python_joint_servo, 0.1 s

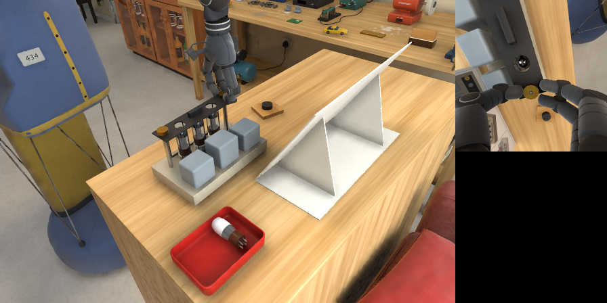R joints 128 2 -120 93 -60 37 30, 741 145 150, -1 0 -100, -87 49 1, 26, tips 0 -25 158, 15 24 160, -15 24 160. Torso joints 504. Camera 1225 -464 593, -48 60 -63, 81 58 -7
arm.servo_j([2.233, 0.037, -2.093, 1.615, -1.048, 0.643, 0.518])
arm.gripper.move(0.026)
arm.move_thumb(0.000, -0.025, 0.158)
arm.move_index(0.015, 0.024, 0.160)
arm.move_middle(-0.015, 0.024, 0.160)
torso.move(0.504)

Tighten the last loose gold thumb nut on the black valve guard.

arm.servo_j([2.277, 0.013, -2.160, 1.624, -0.958, 0.678, 0.110])
arm.move_thumb(0.000, -0.026, 0.158)
